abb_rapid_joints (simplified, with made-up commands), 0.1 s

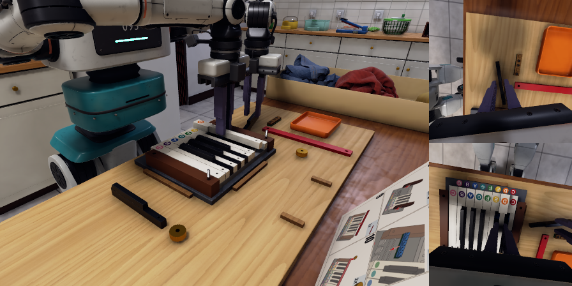R joints 103 7 -95 89 -77 87 -99, 418 35 877, -1 0 -100, 0 100 0, 12. L joints 103 53 -98 118 98 -88 -11, 393 212 860, 0 0 -100, 97 25 0, 22. Torso joints 256. Base. Camera 767 -443 1145, -55 70 -46, 79 62 0
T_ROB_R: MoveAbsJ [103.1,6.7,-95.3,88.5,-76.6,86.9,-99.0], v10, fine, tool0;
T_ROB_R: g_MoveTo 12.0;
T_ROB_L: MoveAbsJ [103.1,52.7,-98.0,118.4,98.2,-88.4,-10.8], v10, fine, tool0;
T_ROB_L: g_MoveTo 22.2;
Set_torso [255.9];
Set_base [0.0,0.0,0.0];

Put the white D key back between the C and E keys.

T_ROB_R: MoveAbsJ [103.5,6.6,-96.7,88.8,-76.2,85.5,-99.1], v60, fine, tool0;
T_ROB_R: g_MoveTo 8.2;
T_ROB_L: MoveAbsJ [102.6,52.8,-98.2,118.5,97.6,-87.9,-10.7], v40, fine, tool0;
